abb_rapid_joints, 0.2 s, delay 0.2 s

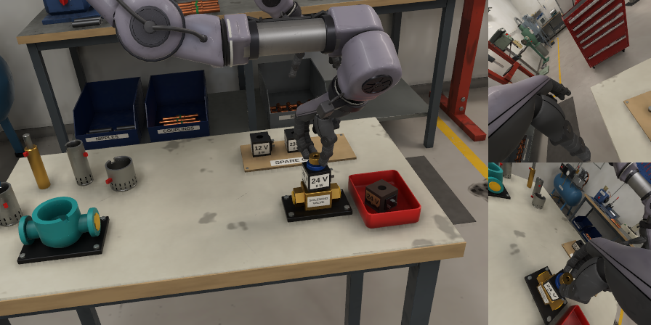R joints 28 18 58 49 -104 -113, 468 -341 120, 0 0 -100, -30 95 0, 21, tips 15 27 124, 22 63 125, 5 63 125, -11 40 66, -27 38 59. L joints 29 -15 55 159 49 -168, 623 2 134, 0 0 -100, -100 0 0, 96, tips 15 12 123, 26 -105 124, 5 -106 125, -16 -106 122, -40 -102 103. Torso joints 696. Camera 156 -1024 589, 21 82 -54, 95 -30 -8
T_ROB_R: MoveAbsJ [28.0,17.6,58.3,48.9,-103.5,-113.2], vmax, fine, tool0;
T_ROB_R: g_MoveTo 20.8;
T_ROB_R: Set_thumb [14.9,27.3,124.3];
T_ROB_R: Set_index [21.9,63.3,125.2];
T_ROB_R: Set_middle [5.0,63.0,124.9];
T_ROB_R: Set_ring [-11.3,39.8,66.0];
T_ROB_R: Set_little [-27.1,37.7,59.4];
T_ROB_L: MoveAbsJ [29.1,-15.4,54.8,159.4,48.5,-168.1], vmax, fine, tool0;
T_ROB_L: g_MoveTo 96.0;
T_ROB_L: Set_thumb [15.0,12.0,123.1];
T_ROB_L: Set_index [25.9,-105.4,124.4];
T_ROB_L: Set_middle [5.0,-106.2,125.3];
T_ROB_L: Set_ring [-16.1,-106.3,121.7];
T_ROB_L: Set_little [-39.7,-102.0,103.2];
Set_torso [695.6];

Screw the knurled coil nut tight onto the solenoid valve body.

T_ROB_R: MoveAbsJ [15.4,22.3,75.8,57.7,-86.7,-82.5], vmax, fine, tool0;
T_ROB_R: g_MoveTo 2.8;
T_ROB_R: Set_thumb [16.7,43.8,119.7];
T_ROB_R: Set_index [21.0,56.7,122.7];
T_ROB_R: Set_middle [5.0,57.0,121.9];
T_ROB_R: Set_ring [-11.3,39.9,60.8];
T_ROB_R: Set_little [-27.1,37.7,55.1];
